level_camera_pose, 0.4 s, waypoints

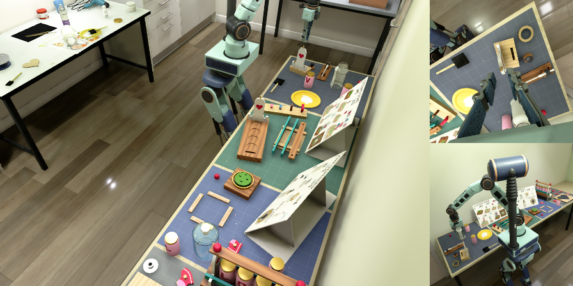R 567 891 1852, 0 100 0, 67 0 75, 27. Base. Camera 1141, 1 70 72, 100 -1 0
R642723713500600500567500575027 B500500500

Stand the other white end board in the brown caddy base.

R642744713500600500567500575027
